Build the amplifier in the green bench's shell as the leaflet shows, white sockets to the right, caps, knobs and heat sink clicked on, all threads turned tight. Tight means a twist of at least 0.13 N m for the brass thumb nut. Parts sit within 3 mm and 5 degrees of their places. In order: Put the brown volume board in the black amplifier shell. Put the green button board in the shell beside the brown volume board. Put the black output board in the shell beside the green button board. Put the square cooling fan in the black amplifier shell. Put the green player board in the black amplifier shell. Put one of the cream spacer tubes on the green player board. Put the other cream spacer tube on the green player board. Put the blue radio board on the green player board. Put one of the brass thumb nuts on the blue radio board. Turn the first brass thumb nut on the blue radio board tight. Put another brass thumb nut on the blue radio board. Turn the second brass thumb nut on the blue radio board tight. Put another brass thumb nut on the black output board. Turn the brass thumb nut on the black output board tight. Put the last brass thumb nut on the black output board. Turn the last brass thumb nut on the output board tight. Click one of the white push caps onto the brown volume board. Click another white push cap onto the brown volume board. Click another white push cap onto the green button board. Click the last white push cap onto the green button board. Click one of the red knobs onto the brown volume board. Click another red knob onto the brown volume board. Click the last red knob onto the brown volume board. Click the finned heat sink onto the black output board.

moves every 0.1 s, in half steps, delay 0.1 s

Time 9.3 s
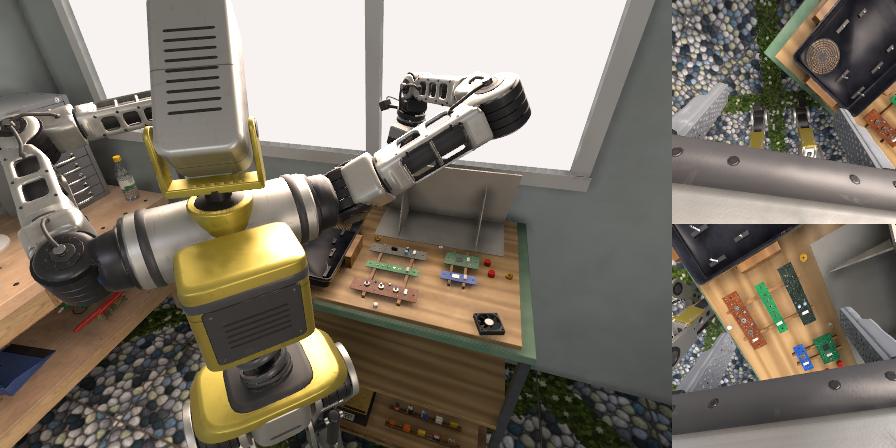C533 R534607475484598513563500578110e560546399 L412602451498598518599500514110e351554404

R528466537509568506500e485478495 L421500419490484498500
R528468537511568504500e492490497 L423500419490486498500
R530468538512570502500e498496502 L423498419488486498500
R531468540512570502500e498498510 L421498419488486498500
R531470544512570502500e492492521 L421500421490486498500
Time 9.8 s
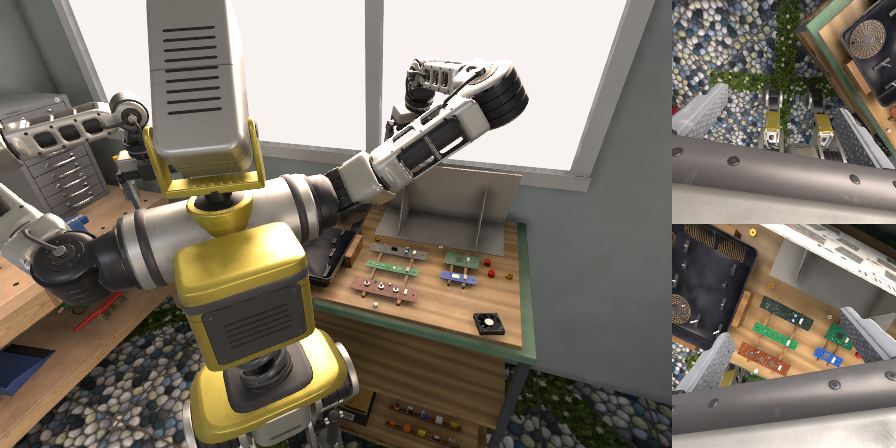C533 R542598486493595530597500523110e558542398 L391602429498600510596499528110e333557383

R536476561512568500500e482478542 L424500424490486498500
R543486579511560498500 L428498426490488498500
R543504591507542497500 L441498443492490499500
R542518595504524499500 L460500460494492499500
R540528594 L479500480496496499500
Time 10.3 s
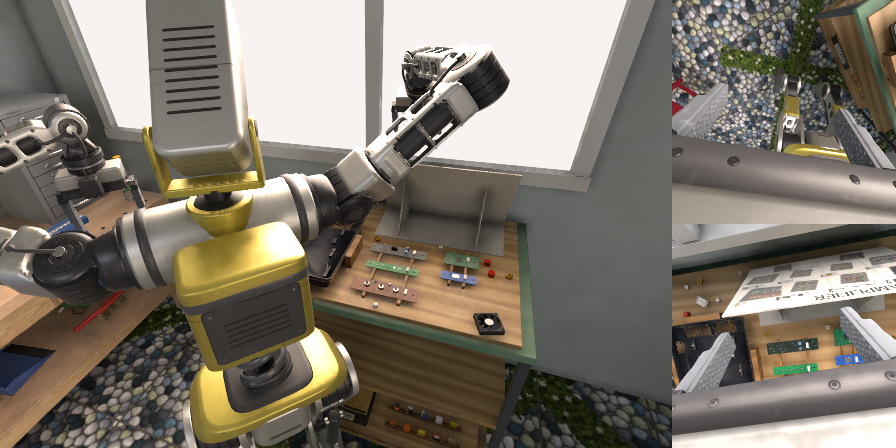C533 R552593503513592538595500468110e553538411 L372602409500600502592500539110e323566358

R537530590
R528526570 L500498500
R520518548500500498500
R510508526
R503502509502500500500
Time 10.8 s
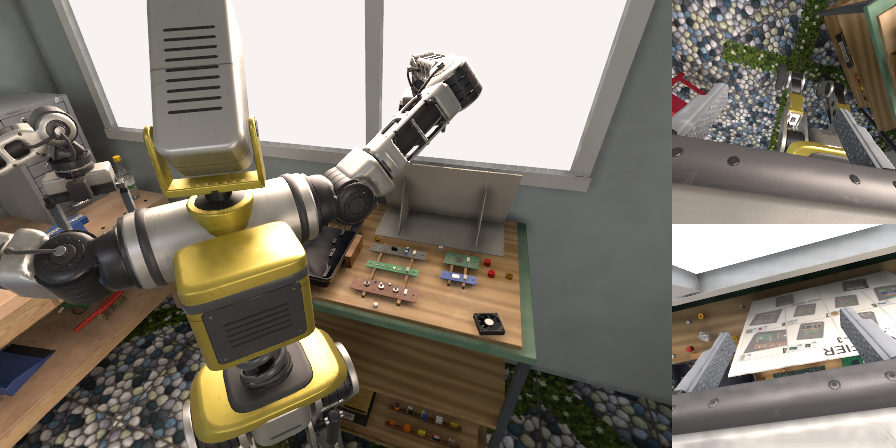C533 R560600524515592537593500464110e551546431 L369602407500600500591500541110e323567355

hold
hold
R492500478500500500460
R482502454500498500460
R474506430500494500470
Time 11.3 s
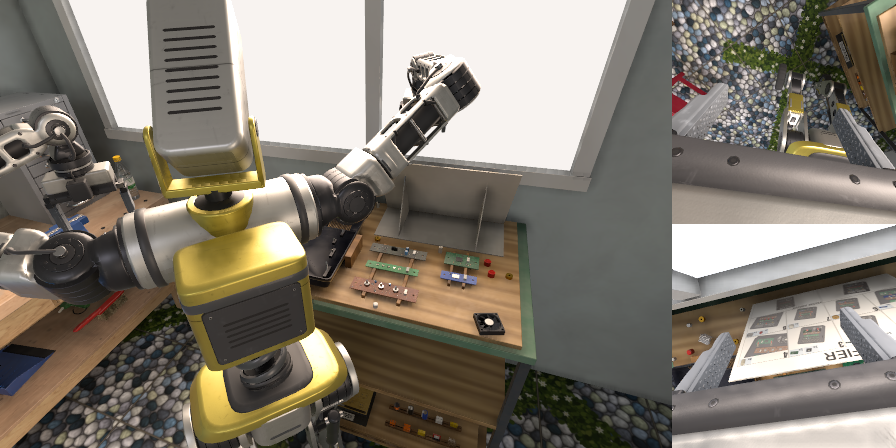C533 R560600524515591538593500464098e551546430 L369602407500600500591500541110e323567355

R466516417500490500500
R462534414498480500500
R462550418496470499500
R463564422496462501500
R464570427498458502500
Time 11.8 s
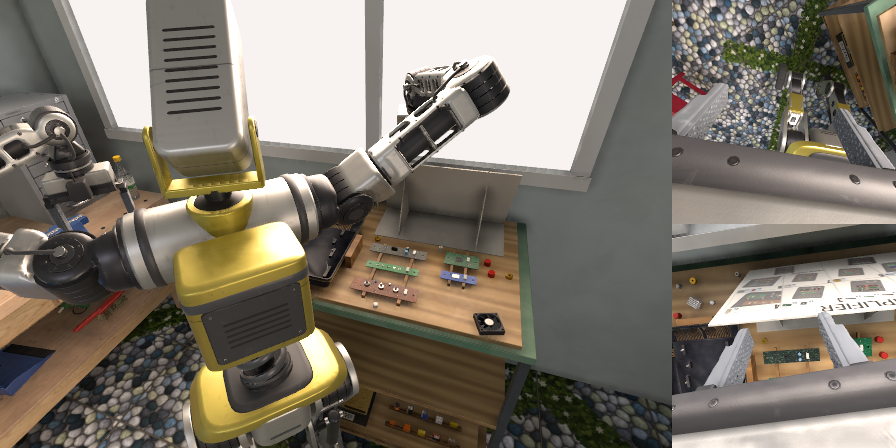C533 R551607503509591539598499478068e557543411 L369602407500600500591500541110e323567355

R466572431498456500500
R466570431496454499500
R464572431496454501500
R464572431498456502500
R466570429498456500500
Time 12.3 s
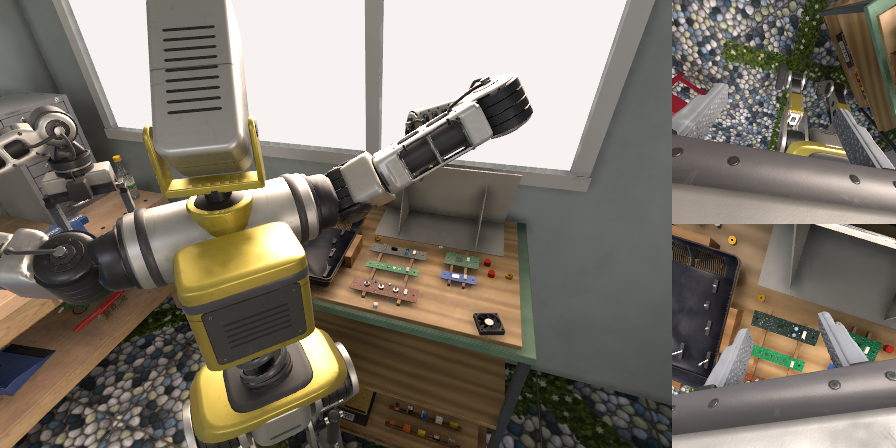C533 R542626483493592538598500519068e561548398 L369602407500600500591500541110e323567355

R466570429496456497500
R464572431496456499500
R464572431498456500500
R466570431498456500500
R466570431498456500500
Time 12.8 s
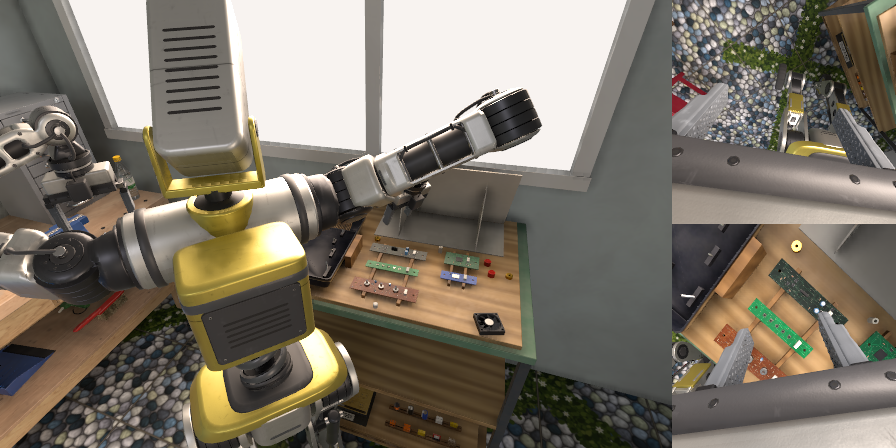C533 R532646465479593530582500557068e563551394 L369602407500600500591500541110e323567355

R466572431498456498500
R464572431498456498500
R466568431498458498500
R469562436498460498500
R474550451498468500500
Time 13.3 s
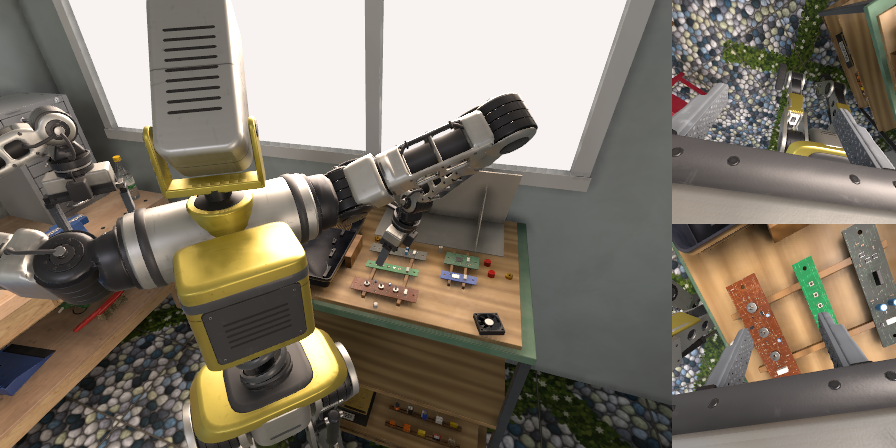C533 R522665446470594519552499585068e565556401 L369602407500600500591500541110e323567355

R482536466498478500500
R491518482
hold
R500500498500500500500
hold
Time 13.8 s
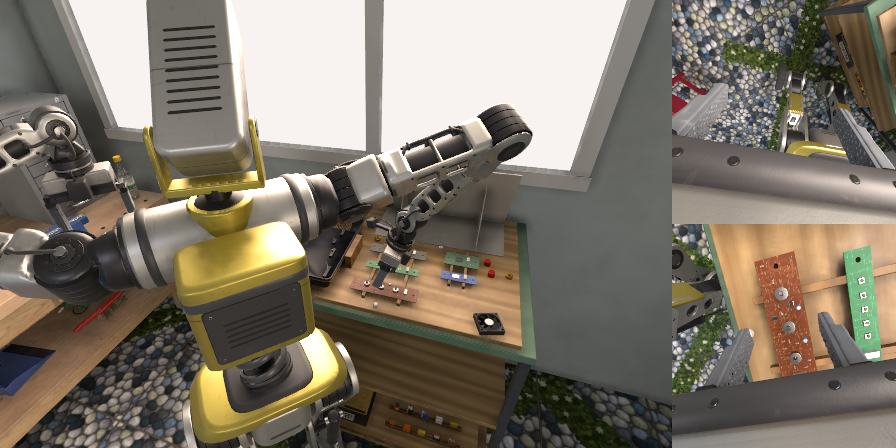C533 R518673438468594513537500593068e567561406 L369602407500600500591500541110e323567355

hold
R495518505
R490536508
R488542510498498500500
R486542508
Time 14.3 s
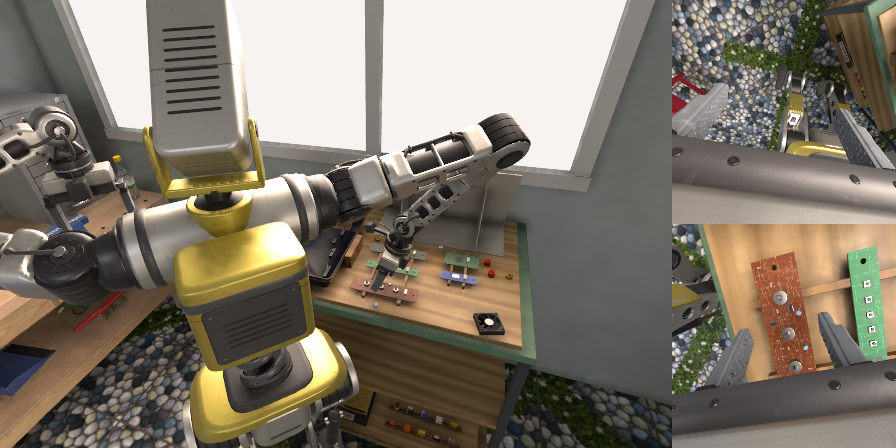C533 R517678439468594512536500593068e568566408 L369602407500600500591500541110e323567355

R487538506
R489530504
R496518501
hold
R500500500
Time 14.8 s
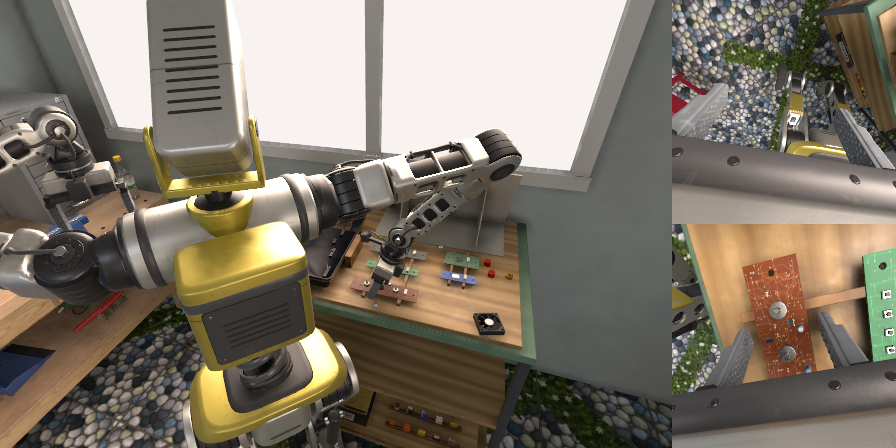C533 R515686440468594511536501593068e569575414 L369602407500600500591500541110e323567355

hold
R500500500500500500460
R500500500500500500460
R500500500500500500460
R500500500500500500490
R500496500500500500490
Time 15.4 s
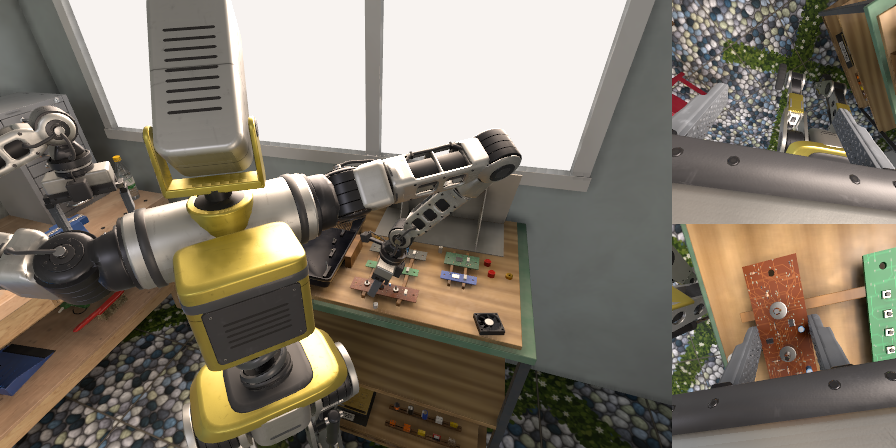C533 R515686440468594511536501593049e569575414 L369602407500600500591500541110e323567355

R500478500502500500490
R495458503
R478450520
R459454537
R444464553
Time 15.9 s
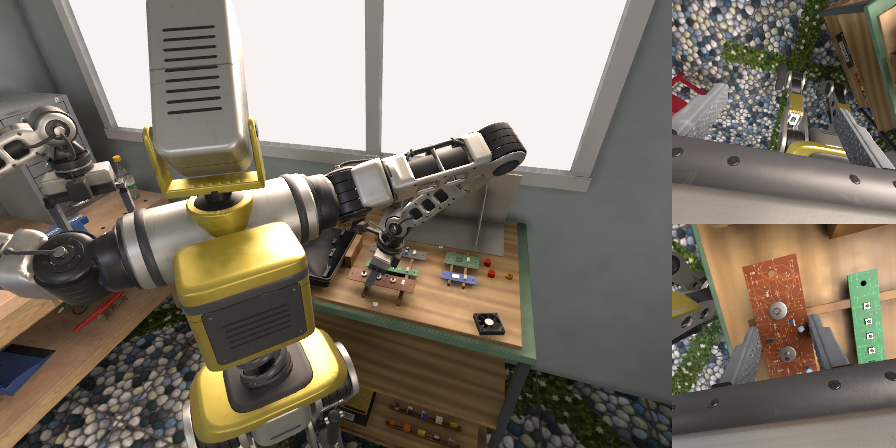C533 R512677443468594512536500593049e569571411 L369602407500600500591500541110e323567355

R434472563500502500500
R427478568
R425480570
R425480570
R425480570
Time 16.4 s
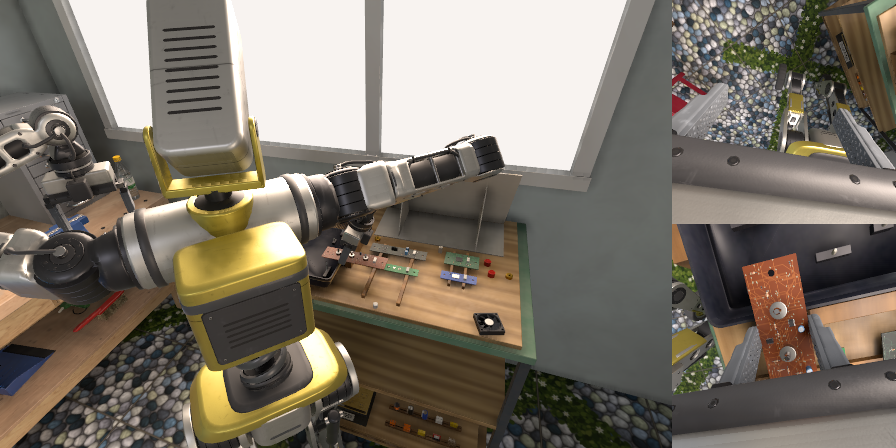C533 R493670460468594512536500593049e567581423 L369602407500600500591500541110e323567355

R425482570
R425482570
R425480570
R425482570e441524571
R425490570
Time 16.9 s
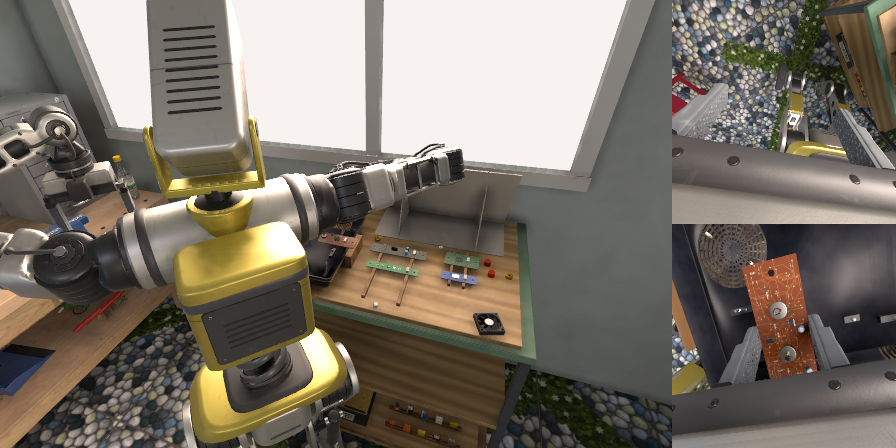C533 R472665479468594512537500593049e555594443 L369602407500600500591500541110e323567355

R429504569
R448538550
R470564529
R488566512
R498552502
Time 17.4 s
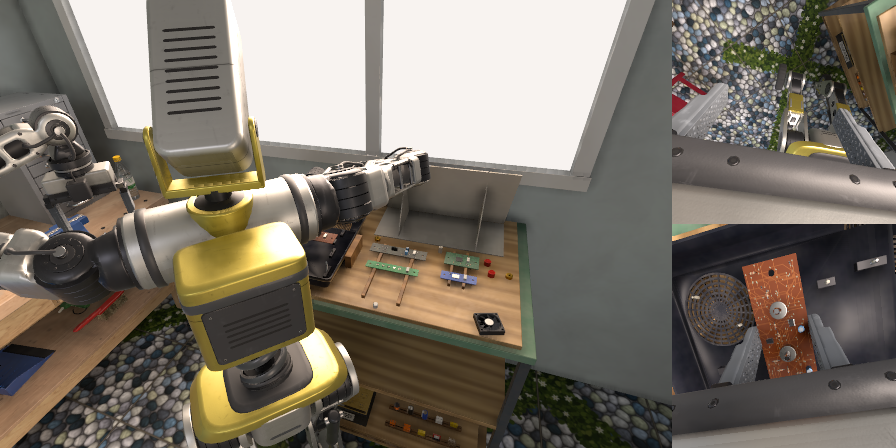C533 R458674492468594512537500593049e539601457 L369602407500600500591500541110e323567355

R502528498
R502510498
hold
hold
R500502500
R500508498500498500500
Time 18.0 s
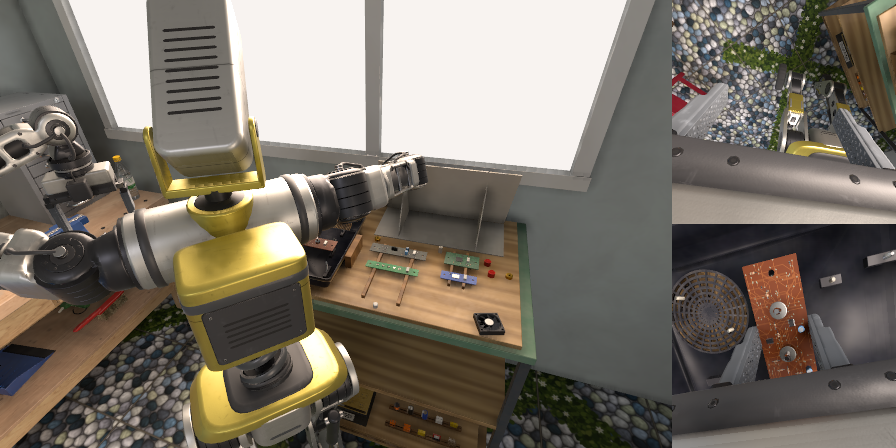C533 R458679492468594512537500593049e538604457 L369602407500600500591500541110e323567355

R500516498
R500522500
R500524500
R500522500
R502514500
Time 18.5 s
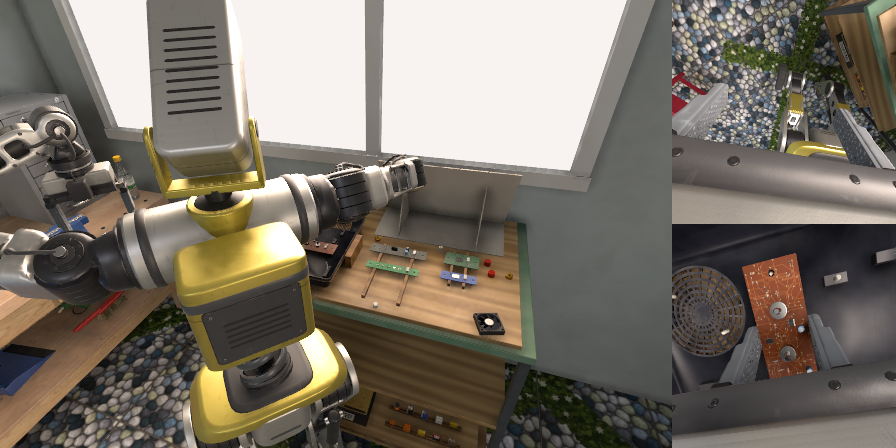C533 R458683492468594512536500593049e537606457 L369602407500600500591500541110e323567355

R500504500
hold
hold
R500502500500500500510
R500502500500500500508
hold
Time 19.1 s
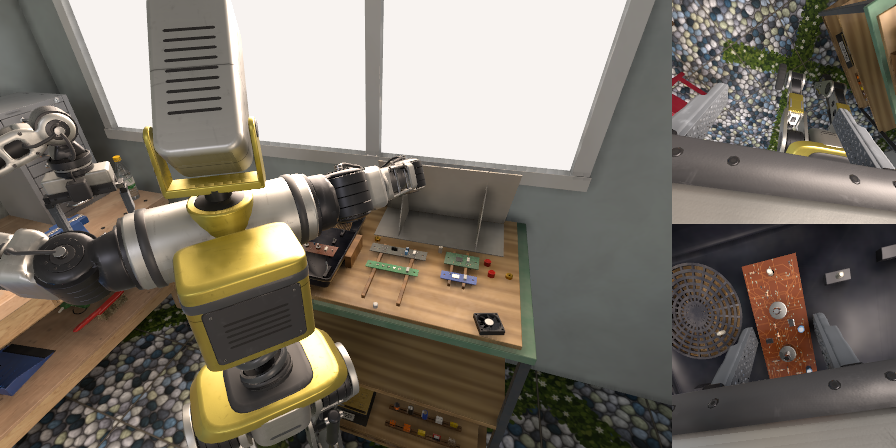C533 R458685492468594512536500593059e536606457 L369602407500600500591500541110e323567355

hold
R504486499
R511464496
R519444493
R524434492
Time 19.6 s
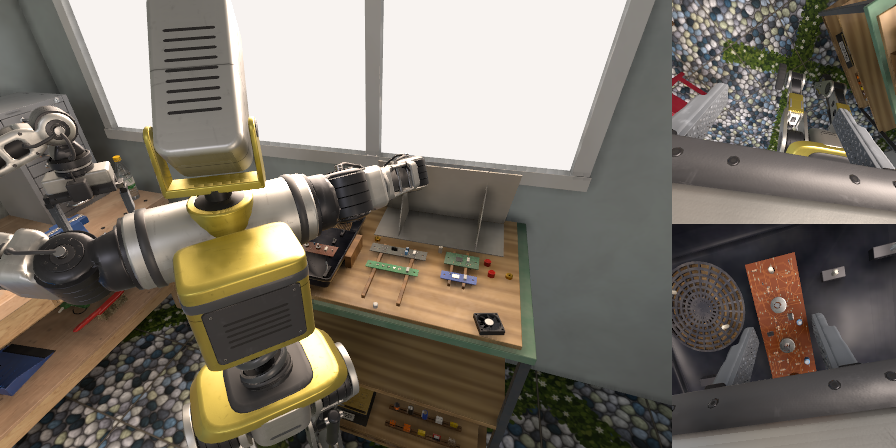C533 R460680492468594512536500593057e538605456 L369602407500600500591500541110e323567355

R533434488500500498491
R544438479499500496500
R562454472497500493500
R580476463494500491500
R591498457494500487500
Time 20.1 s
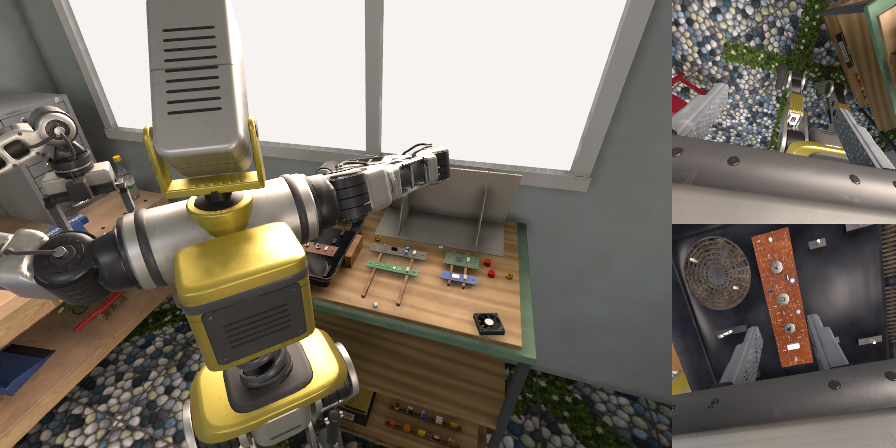C533 R473665486472595511536500593048e549596450 L369602407500600500591500541110e323567355

R596512454495500485500
R598522454493500484500
R599524455493500484500
R600524453493500484500
R600522453495500485500
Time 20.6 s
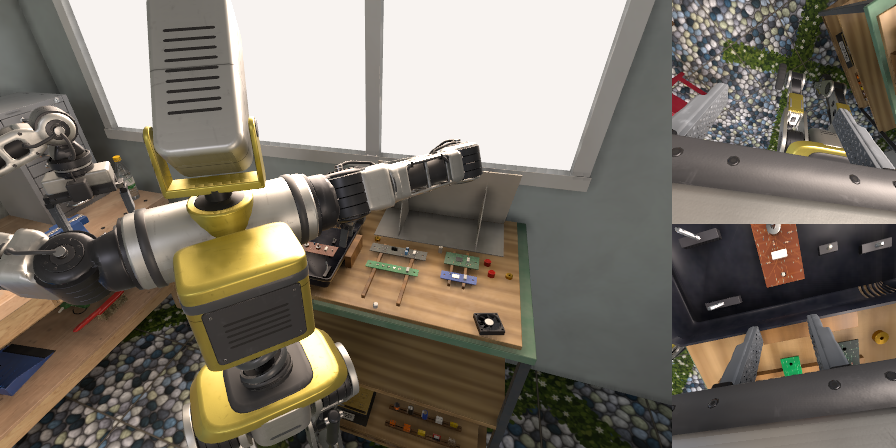C533 R499669474485599506536500593048e561588435 L369602407500600500591500541110e323567355

R598522454495500485500
R595522456493500484500
R582520460495500485500e516480458
R562514470496500489500
R538508482497500493500
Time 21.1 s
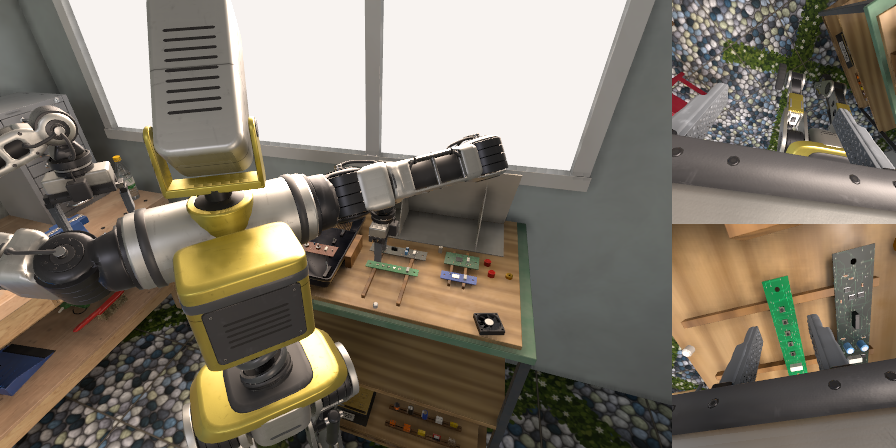C533 R523674462498600501536500593048e567580421 L369602407500600500591500541110e323567355

hold
hold
hold
R500514502
R500528502
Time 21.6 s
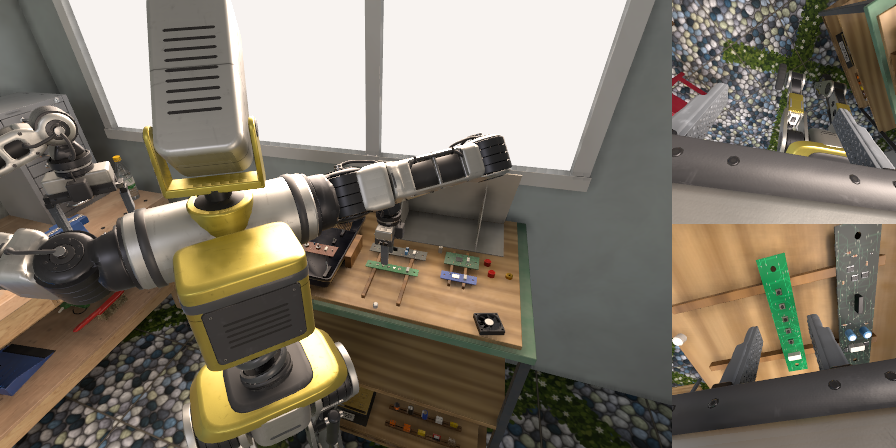C533 R526675461500600500536500593048e568579419 L369602407500600500591500541110e323567355

R500536500
R500536500
R500532500
R500526502
R500516500
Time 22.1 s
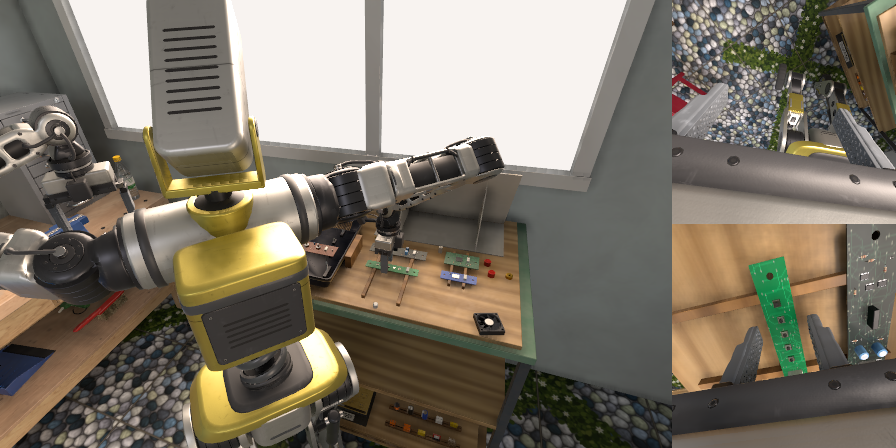C533 R526684461500600500536500593048e567582424 L369602407500600500591500541110e323567355

hold
hold
hold
R500500500500500500460
R500500500500500500460
R500500500500500500470
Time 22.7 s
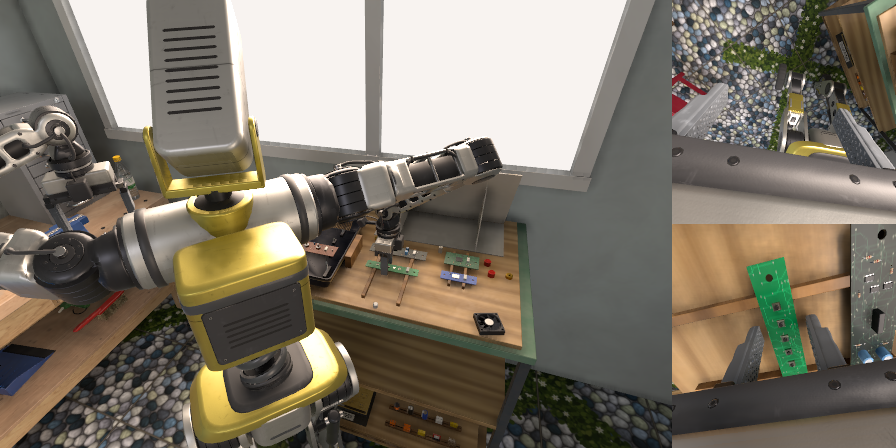C533 R526686461500600500536500593030e566583425 L369602407500600500591500541110e323567355

hold
R500488500
R500468500
R488454508
R469450523
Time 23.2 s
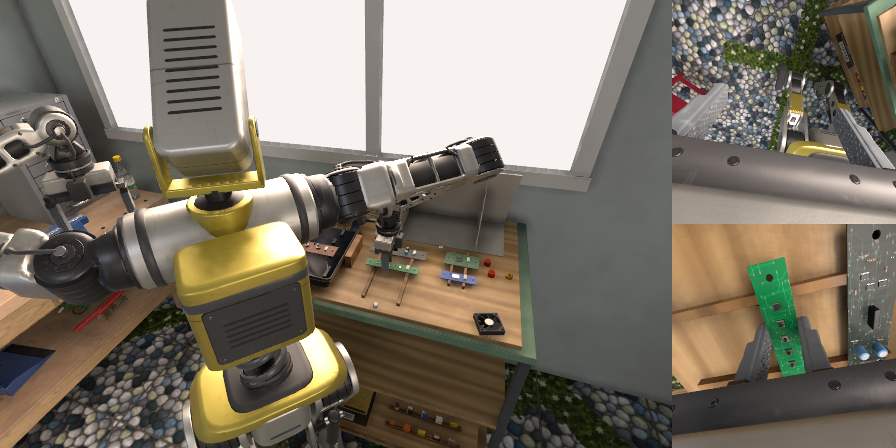C533 R526683461500600500536500593029e567582423 L369602407500600500591500541110e323567355

R448458540
R434468549
R427476556
R420478559
R418480559
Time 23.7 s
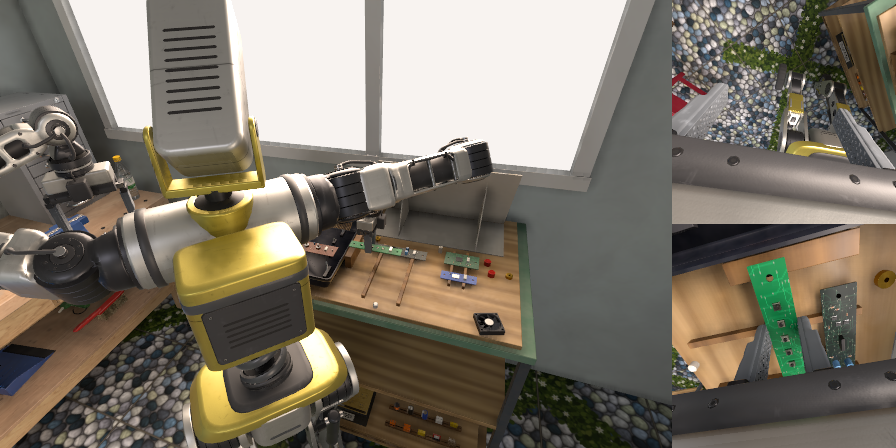C533 R513672471500600500536500593029e563586431 L369602407500600500591500541110e323567355

R420480559502500500500
R420480559
R418482559e437518568
R418482561e432516565
R420480561e429516558
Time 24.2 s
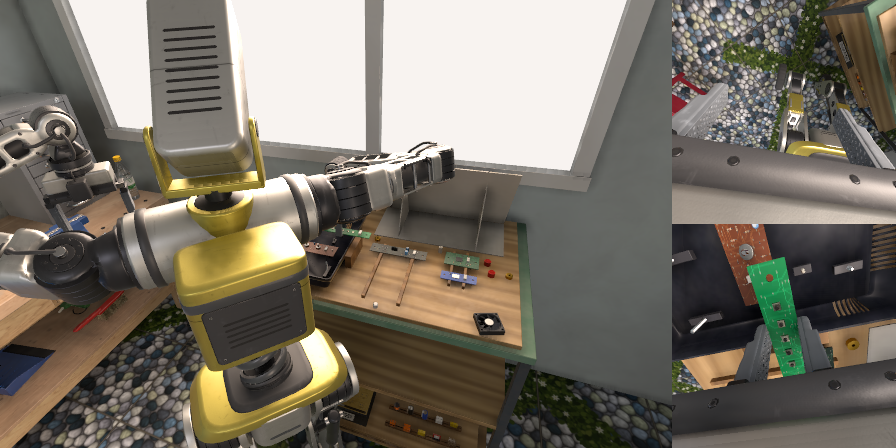C533 R491667487500600500536500593029e549595450 L369602407500600500591500541110e323567355

R420488559e425512554
R420498559e418514550
R434522549
R458556531
R481570515
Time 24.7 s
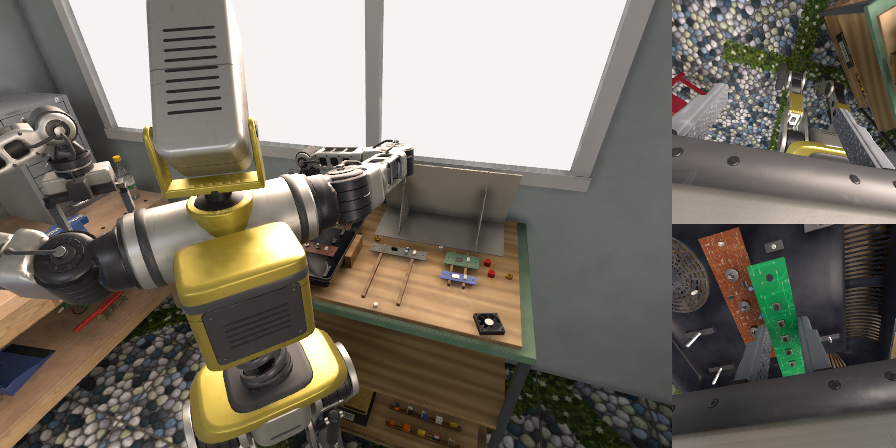C533 R470666503500600500536500593029e529599464 L369602407500600500591500541110e323567355

R495560505
R500538500
hold
hold
hold
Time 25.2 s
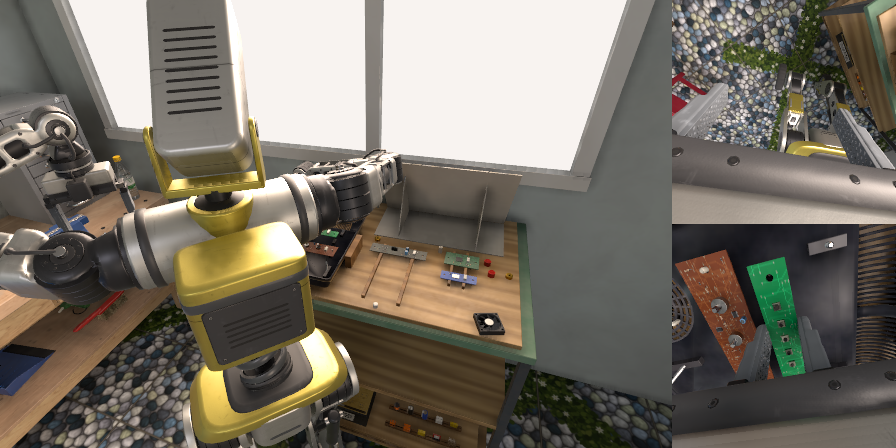C533 R467679505500600500536500593029e524605464 L369602407500600500591500541110e323567355

hold
R500504500
R500510502
R500516500
R500522500
R500524500
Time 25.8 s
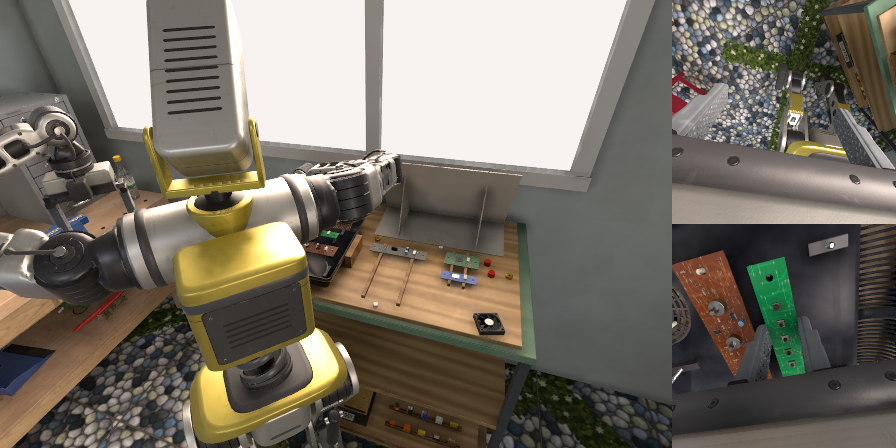C533 R467681505500600500536500593029e523605464 L369602407500600500591500541110e323567355

R500524500
R500518500500500500500
hold
R502512498
hold
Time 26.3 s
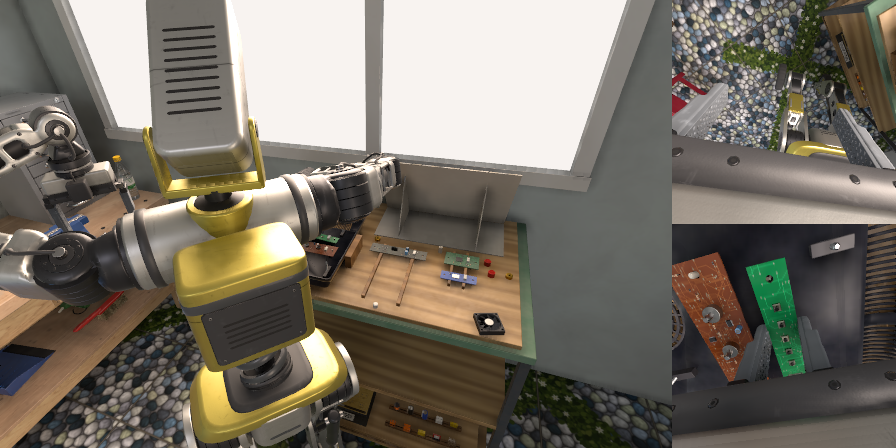C533 R467684505499600501537500593029e523607464 L369602407500600500591500541110e323567355

R502510498
R502500498 L500500502
R502488498
R500476500
R500470500
R500482500
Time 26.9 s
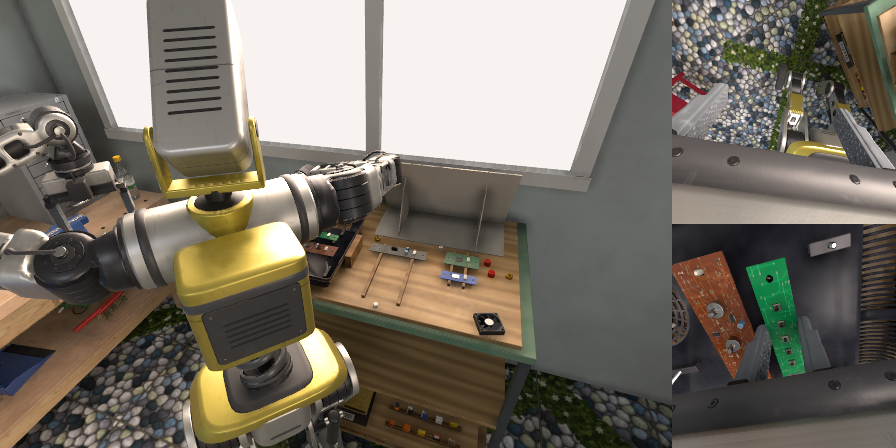C533 R467680505500600500536500593029e523606464 L369602407500600500591500541110e323567355

hold
hold
R502502500497500495500
R502508498497500493500
R500512500499500496500
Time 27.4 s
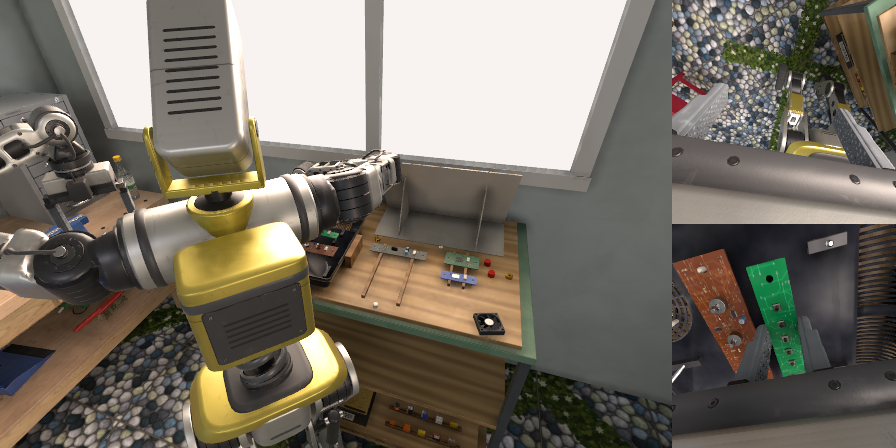C533 R467679505502600499537500593029e523605465 L369602407500600500591500541110e323567355

R500516500
R500518500
R500518500
R500518500
R502518498
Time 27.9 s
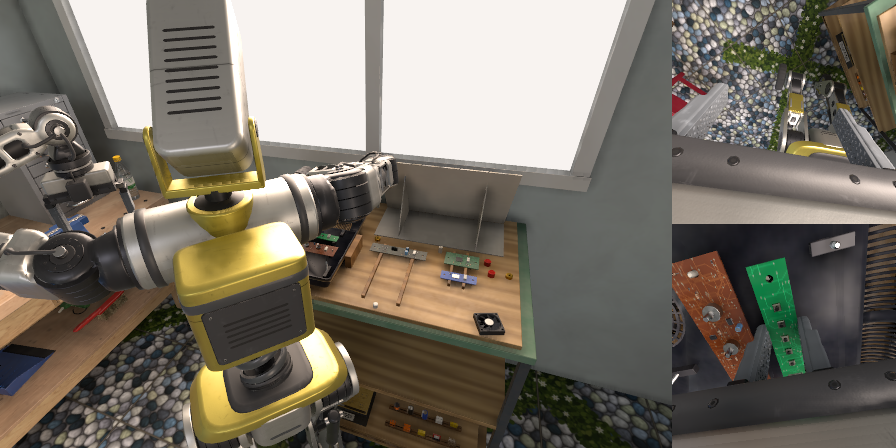C533 R467683505503600499537500593029e521606465 L369602407500600500591500541110e323567355

R502518498498500498500
hold
hold
R502502498
R502490498
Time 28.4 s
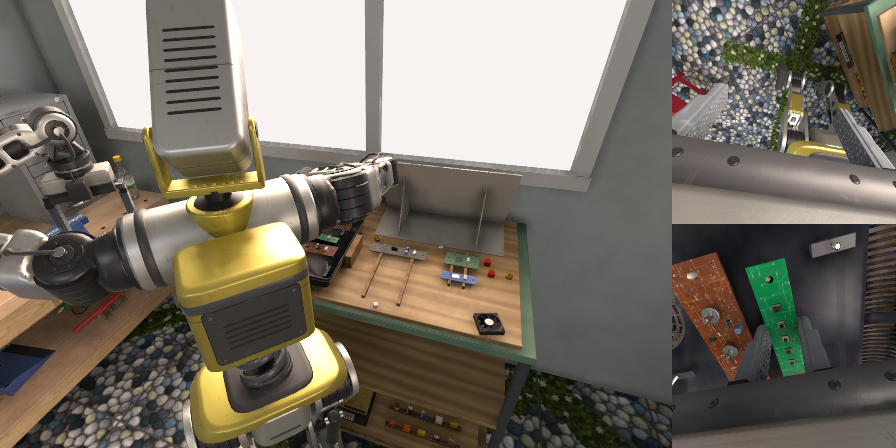C533 R467684505502600499537500593029e521607465 L369602406500600500591500541110e323567355

R502478498
R502472498
R502482500
hold
hold
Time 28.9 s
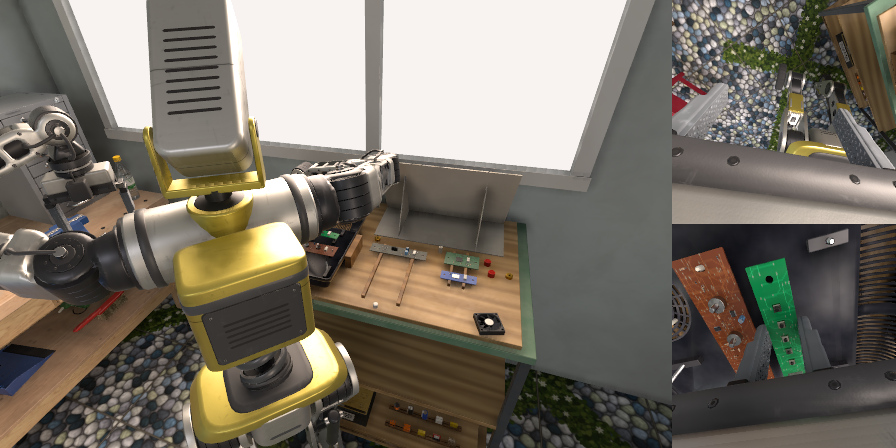C533 R468679505503600498537500593029e522605465 L369602407500600500591500541110e323567355

R498500500
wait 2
R498504500
R496508501
R496516501
R498522500
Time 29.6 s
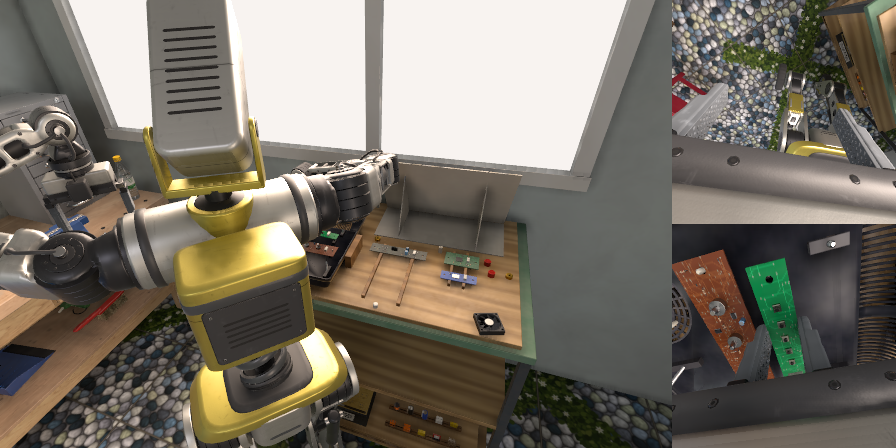C533 R467680505503600498537500593029e521605465 L369602407500600500591500541110e323567355

R500524500
R498524500
R500516500
hold
R500506500502502502500
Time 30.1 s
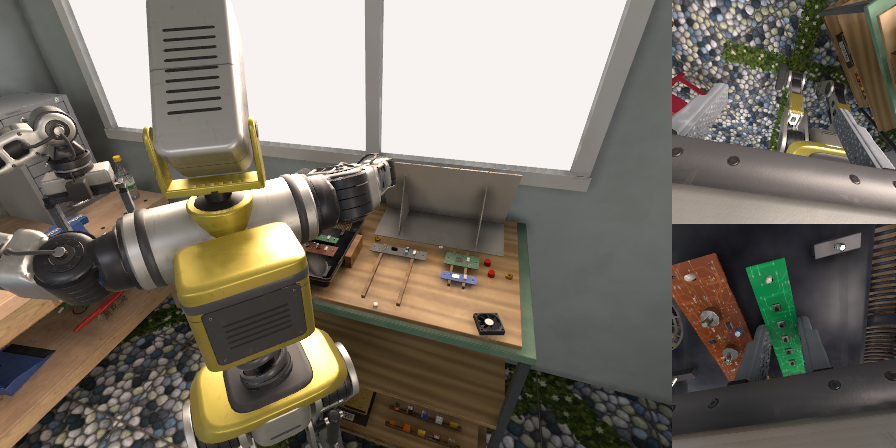C533 R467685505504600498537500593029e520608465 L369602407500600500591500541110e323567355

hold
hold
R500500500500500500500
hold
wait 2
R500500500500500500510
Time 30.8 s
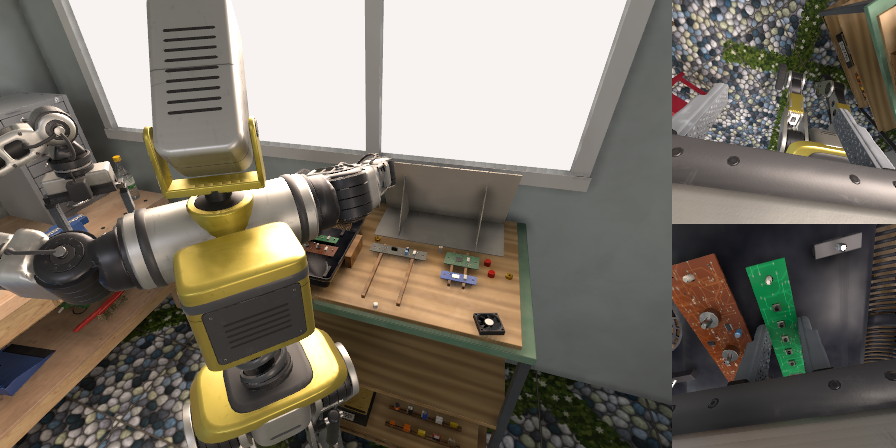C533 R467685505505600499537500593029e520608465 L369602407500600500591500541110e323567355

R500500500500500500508
hold
hold
hold
R500484500500500502500
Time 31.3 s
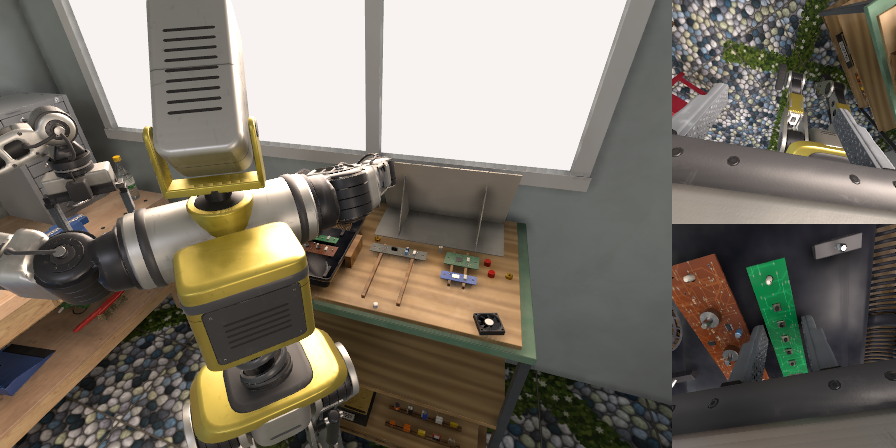C533 R467685505505600499537500593037e520608465 L369602407500600500591500541110e323567355

R502464498500502502523
R524452492500502502500
R548454482500500502500
R571462476
R585470470
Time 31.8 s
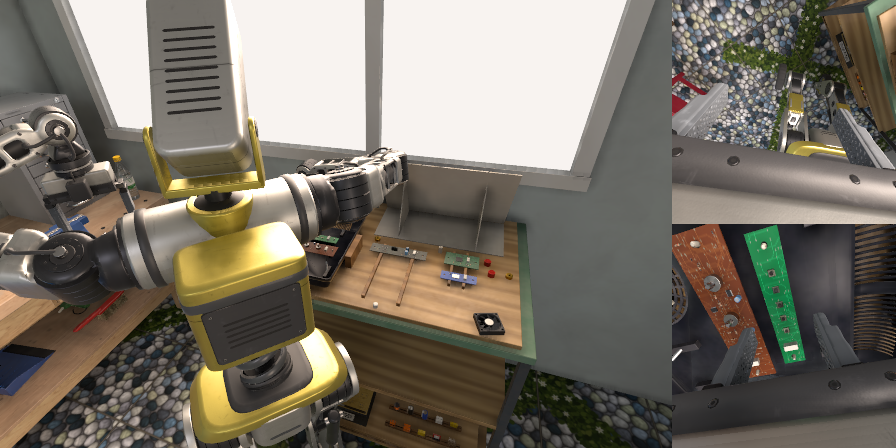C533 R474675502503600499537500593060e527603463 L369602407500600500591500541110e323567355

R591476465500500502500
R596478464
R597480467
R595480466500498500500
R596480464500498502500
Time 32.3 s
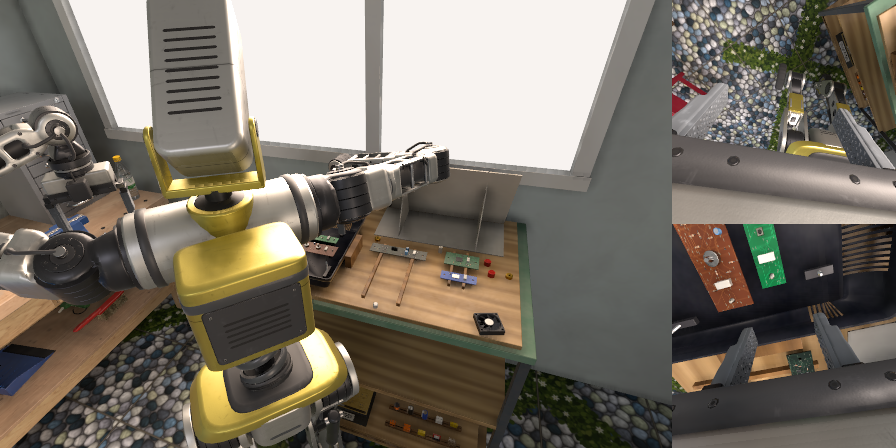C533 R499669493502600499537500593060e549595450 L369602407500600500591500541110e323567355

R596480464500500502500
R598482465
R595488466500500500500
R585510470
R567536475500500502500
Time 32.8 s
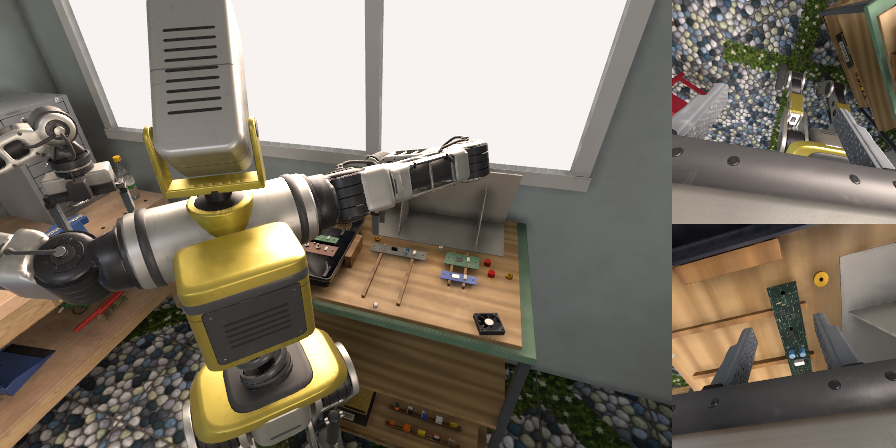C533 R525664484501600500537500593060e564585431 L369602407500600500591500541110e323567355

R539548487
R515546495
R502530500
R498512500
hold
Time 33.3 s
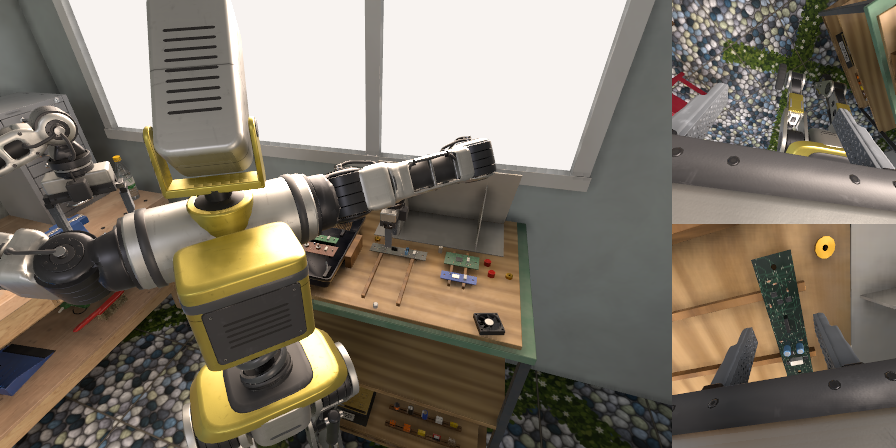C533 R532674481500600500537500593060e565584427 L369602407500600500591500541110e323567355

R500500500
hold
R500512502
R500528502
R502538502500498498500
R502538502
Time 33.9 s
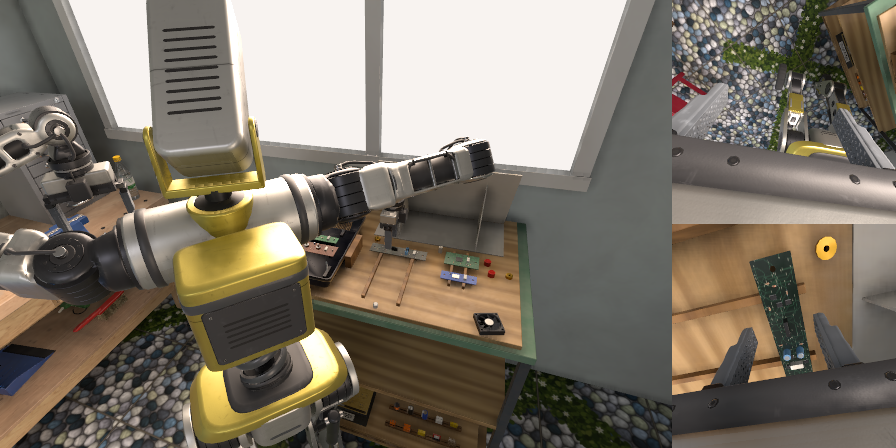C533 R532677481500600500537500593060e565585429 L369602407500600500591500541110e323567355

R500534500
R500530498
R500520500
hold
hold
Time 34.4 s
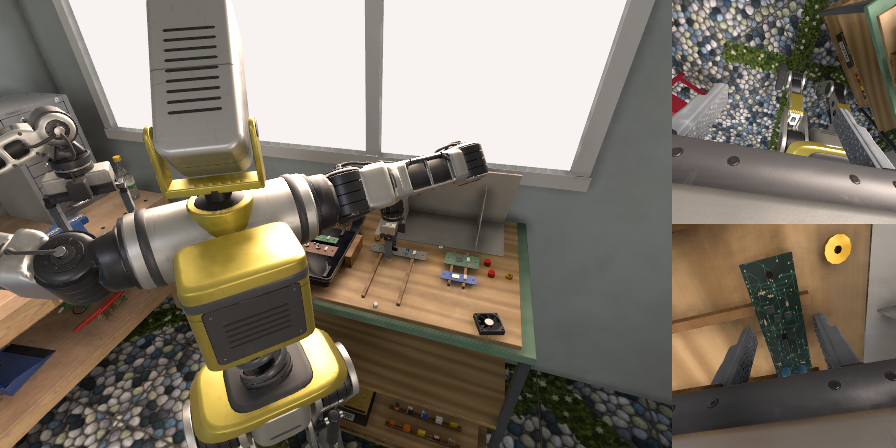C533 R532686481501600500536500593060e563588432 L369602407500600500591500541110e323567355

hold
R502500500500500500460
R502500500500500500460
R500500500500500500460
R500500500500500500490
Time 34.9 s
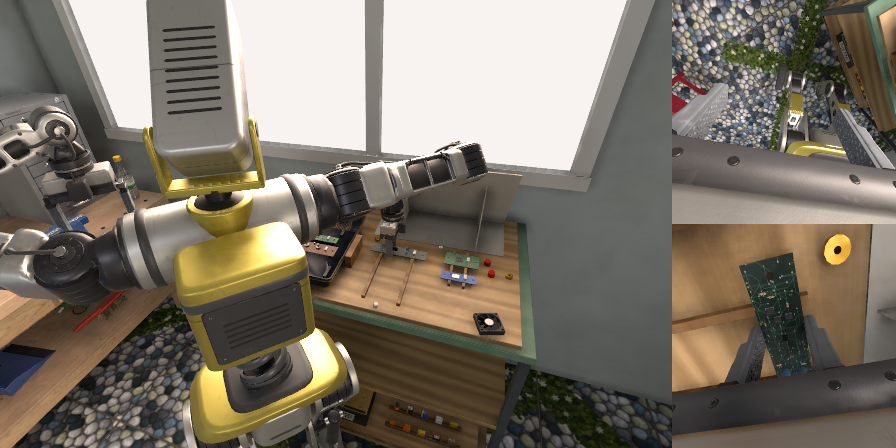C533 R532686481501600500536500593041e563588432 L369602407500600500591500541110e323567355

R500490500500500500490
R498468500500500500490
R486450508
R464448522
R441456536
R421466547
